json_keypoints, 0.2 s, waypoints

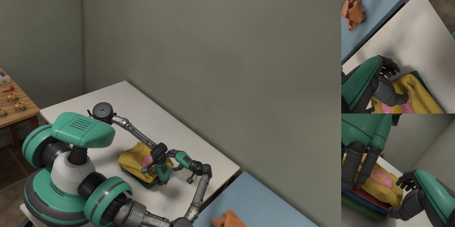R 538 -190 94, 0 59 -81, 2 81 59, 58, tips 15 10 124, 21 83 125, 4 83 125, -12 83 122, -28 85 110. L 404 -189 96, 15 52 -84, -12 86 50, 58, tips 15 -11 125, 21 -83 125, 4 -83 125, -12 -83 122, -27 -85 109. Base. Camera -354 -625 1197, 69 39 -61, 60 -78 18
{"right": {"points": [537.9, -260.6, 190.6, 537.5, -220.9, 70.8, 539.2, -158.2, 116.8], "thumb": [14.6, 10.3, 124.1], "index": [21.3, 82.9, 124.9], "middle": [3.9, 83.2, 125.0], "ring": [-12.4, 83.0, 121.8], "little": [-27.7, 84.8, 109.7]}, "left": {"points": [385.7, -250.6, 197.3, 399.1, -155.5, 115.6, 408.5, -222.0, 76.6], "thumb": [15.3, -10.6, 124.6], "index": [21.1, -83.3, 125.5], "middle": [4.0, -83.1, 125.3], "ring": [-12.1, -83.2, 122.0], "little": [-27.3, -85.4, 109.0]}, "base": [0.0, 0.0, 0.000]}

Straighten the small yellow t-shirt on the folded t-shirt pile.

{"right": {"points": [538.2, -261.7, 199.0, 538.1, -225.7, 78.1, 539.7, -161.8, 122.0], "thumb": [14.6, 10.7, 124.1], "index": [21.4, 83.5, 125.0], "middle": [4.1, 83.1, 124.7], "ring": [-12.4, 83.2, 121.8], "little": [-27.6, 85.0, 109.7]}, "left": {"points": [385.7, -252.8, 205.2, 398.8, -159.6, 121.2, 408.1, -227.2, 83.7], "thumb": [15.4, -10.7, 124.6], "index": [20.8, -83.3, 125.8], "middle": [4.0, -83.8, 124.8], "ring": [-12.1, -83.3, 122.0], "little": [-27.8, -85.5, 109.6]}}
